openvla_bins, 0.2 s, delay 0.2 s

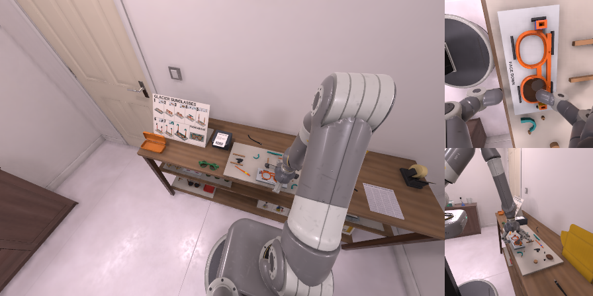R 319 196 883, 3 55 84, 44 -76 48, 51, tips 0 -36 158, 30 124 157, 0 38 165, -30 123 158. Base. Camera 869, 0 -61 -80

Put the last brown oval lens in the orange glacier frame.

128 128 128 128 128 128 80 128 128 128 128 128 128 128 128 128 128 128 128 128 128 128
